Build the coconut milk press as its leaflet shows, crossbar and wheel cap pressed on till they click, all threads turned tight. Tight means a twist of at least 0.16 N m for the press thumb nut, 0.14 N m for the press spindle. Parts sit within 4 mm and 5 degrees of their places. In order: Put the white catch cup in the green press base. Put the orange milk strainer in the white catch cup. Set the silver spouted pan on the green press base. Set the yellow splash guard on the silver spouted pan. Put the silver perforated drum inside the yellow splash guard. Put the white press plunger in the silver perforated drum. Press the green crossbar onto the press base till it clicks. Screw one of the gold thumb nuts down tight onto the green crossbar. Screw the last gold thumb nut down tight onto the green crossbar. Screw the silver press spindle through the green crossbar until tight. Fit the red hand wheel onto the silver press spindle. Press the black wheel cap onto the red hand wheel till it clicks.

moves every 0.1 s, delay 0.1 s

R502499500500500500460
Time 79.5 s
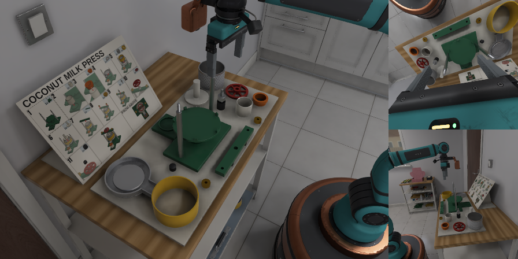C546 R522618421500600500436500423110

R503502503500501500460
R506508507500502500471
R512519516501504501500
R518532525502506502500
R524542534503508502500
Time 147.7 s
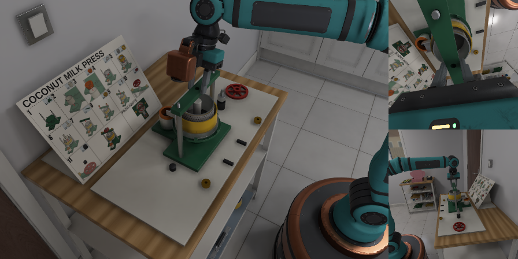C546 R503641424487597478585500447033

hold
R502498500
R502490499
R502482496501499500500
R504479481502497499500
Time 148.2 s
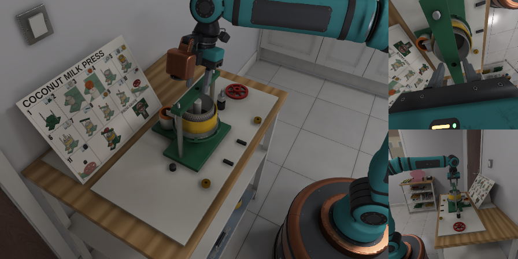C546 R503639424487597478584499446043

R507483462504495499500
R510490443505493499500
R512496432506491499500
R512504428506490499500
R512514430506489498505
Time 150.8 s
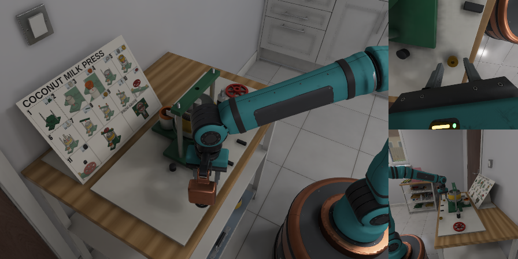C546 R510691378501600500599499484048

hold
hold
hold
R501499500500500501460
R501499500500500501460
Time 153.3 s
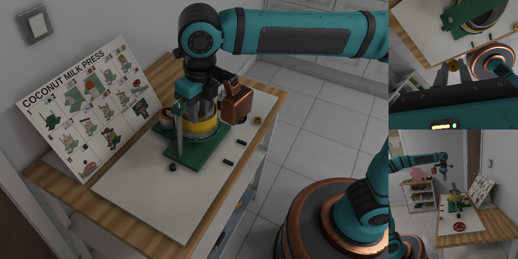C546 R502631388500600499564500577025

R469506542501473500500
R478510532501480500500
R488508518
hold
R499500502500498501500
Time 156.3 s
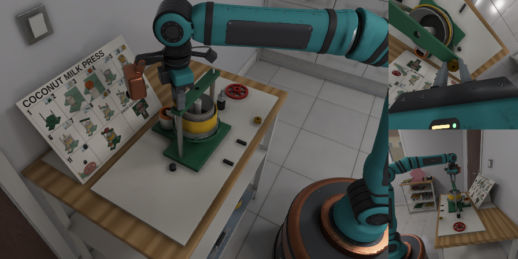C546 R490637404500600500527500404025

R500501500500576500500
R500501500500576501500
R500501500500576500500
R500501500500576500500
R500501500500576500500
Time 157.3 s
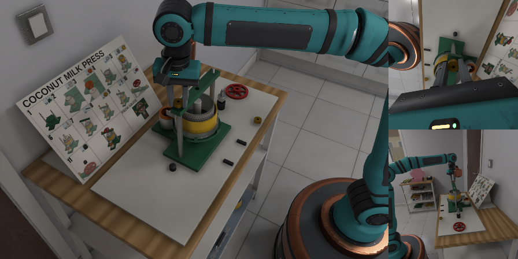C546 R490637404500600500403500523025

R501501501500576500500
R501501501500576500500
R501501501500564500500
R501501501500542500500
hold
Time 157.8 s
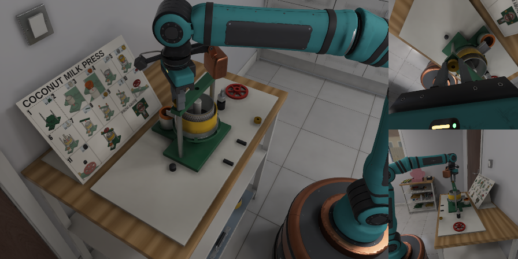C546 R490637404500600500468500595025

hold
hold
hold
R501501501500478500512
R501501501500456500500
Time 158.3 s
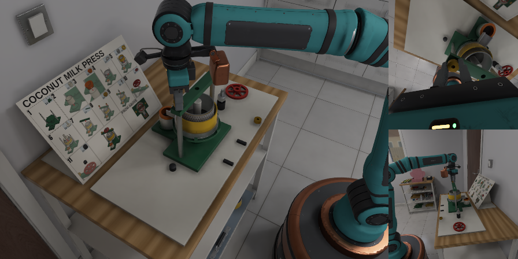C546 R490637404500600500485500599025

R501501501500436500500
R501501501501429500500
R501500501501426500500
R502499500500426500500
R503497499500427500500
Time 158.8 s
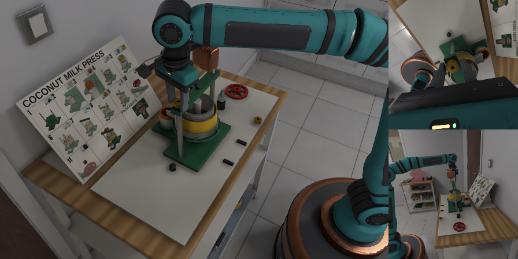C546 R490638404500600501422500562037

R502497499500427500500
R502497500500427501500
R502497500500427501500
R502498500500427501500
R502498500500427500500
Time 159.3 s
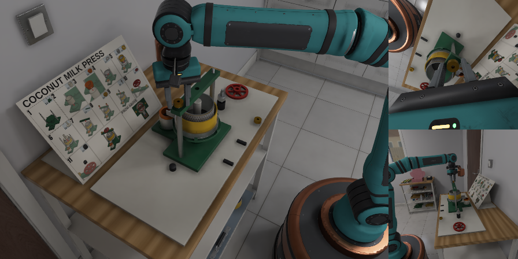C546 R490637404500600500406500467037

R501499500500427500500
R501498500500427500500
R501498500500427500500
R502498500499426500500
R502499500499426500500
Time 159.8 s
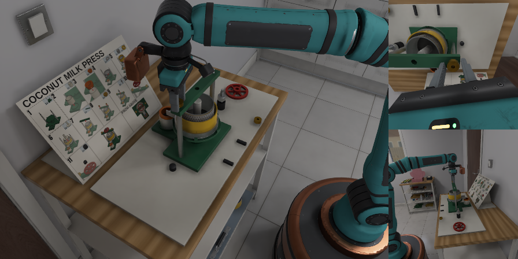C546 R490637404500600500478500403037

R502499500499427500500
R502499500500427501500
R501498500500427501500
R501498501500427500500
R501498501500427500500
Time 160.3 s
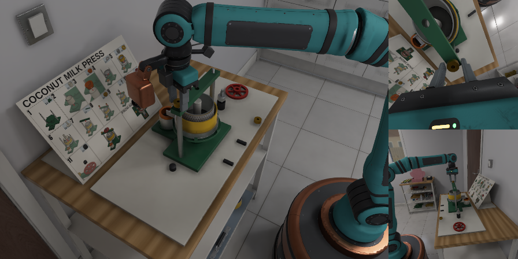C546 R490637404500600500571500429037

R501499501500427500500
R502499500500427500500
R502498500500427500500
R502498500500427499500
R501498500500427499500
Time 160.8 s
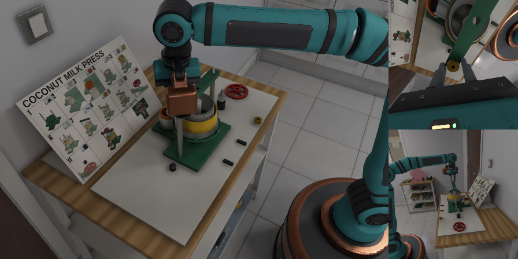C546 R490637404500600500598500522037

R501499500500443500500
R501499500500465500500
R502499500500485500500
hold
hold
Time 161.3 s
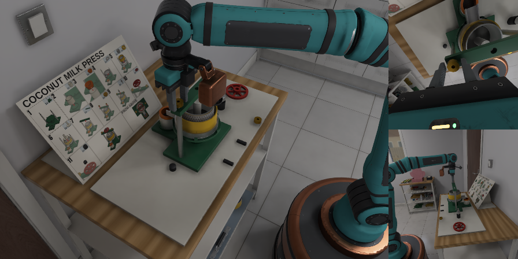C546 R490637404501600500560500580037

hold
R501498500500523500463
R501498500500545500500
R501498500500564500500
R501499500500571500500
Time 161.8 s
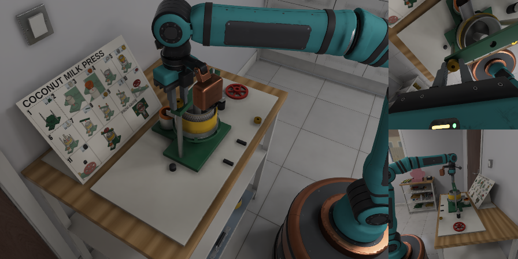C546 R490637404501600500578499562027

R501499500500573500500
R501499500500573500500
R501499500500573500500
R501499500500573500500
R501499500500573500500
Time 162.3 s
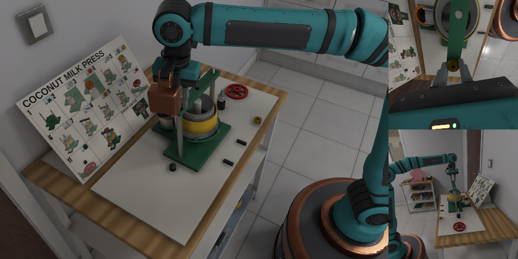C546 R490637404500600499595499468027

R501499500500574500500
R501499500500574500500
R501499500500574500500
R501499500500573500500
R501499500500573500500
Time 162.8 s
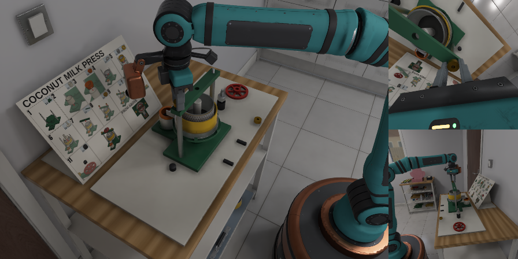C546 R490637404500600499523500403027

R501499500500573500500
R501499500500573500500
R501499500500573500500
R501499500500573500500
R501499500500573500500
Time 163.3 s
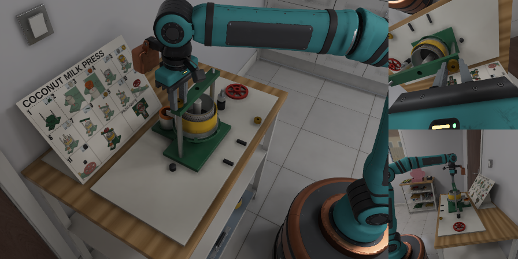C546 R490637404499600500430500429027

R501499500500573500500
R501499500500573500500
R501499500500573500500
R501499500500574500500
R501499500500574500500
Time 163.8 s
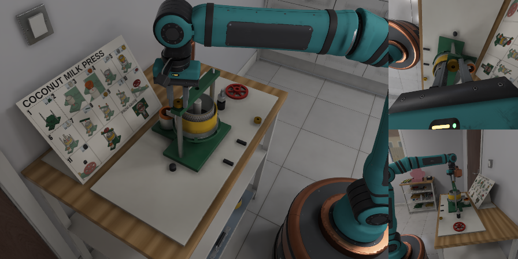C546 R490638404500600501402500521027

R501499500500574500500
R501499500500573500500
R501499500500572500500
R501499500500557500500
R501499500500535500500
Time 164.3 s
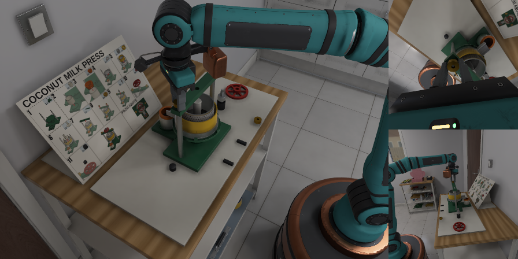C546 R490638404501600501465499594027

hold
hold
hold
hold
R501499500500478500510
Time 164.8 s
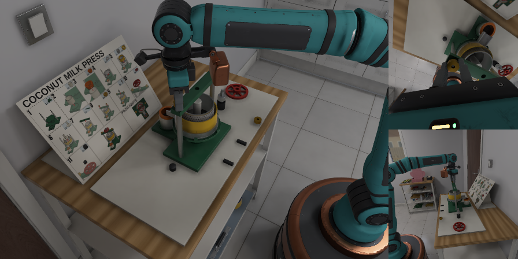C546 R490638404501600501486499599027

R501499500499455500500
R501498500499436500500
R502498500499429500500
R502498500500427501500
R502498500500427501500
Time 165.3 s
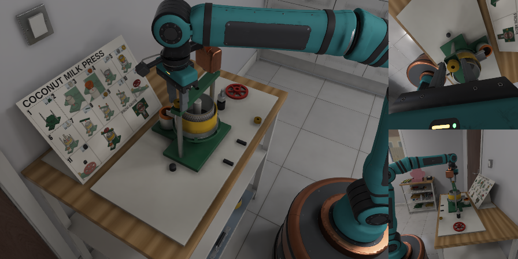C546 R490638404501600500429501570037

R502498500500427501500
R501498500500427501500
R501498500500427500500
R501498500500427500500
R502498500500427500500
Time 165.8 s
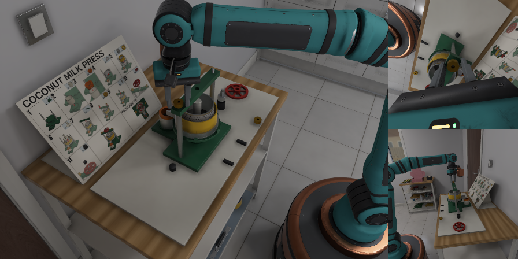C546 R490637404500600500403500477037

R502498500500427501500
R502498500500427501500
R502498500500427501500
R502498500500427500500
R501499500500427500500
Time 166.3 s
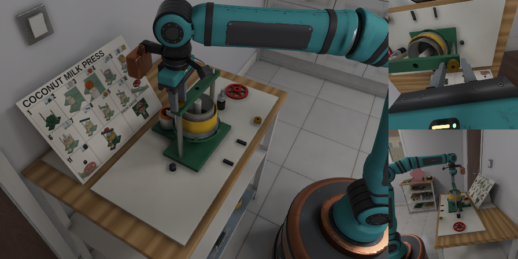C546 R490637404500600500467500405037

R501499500500427500500
R501499500499427500500
R502498500499427500500
R502498500499427500500
R502498500500427500500
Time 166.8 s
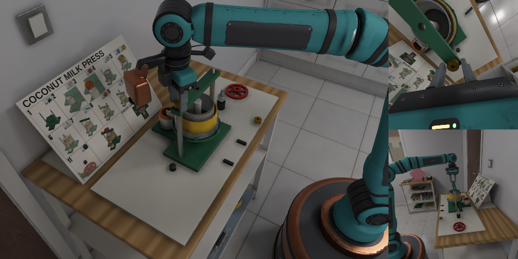C546 R490637404500600500562500422037

R501499500500427500500
R501499500500427500500
R501499500500427500500
R502498501500427500500
R502498501500428500500
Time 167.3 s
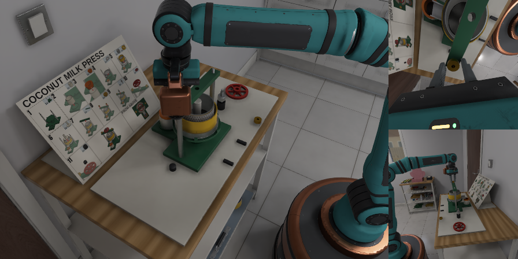C546 R490637404500600500599500511037

R502498500500428500500
R501499500500443500500
R501499500500465500500
hold
hold
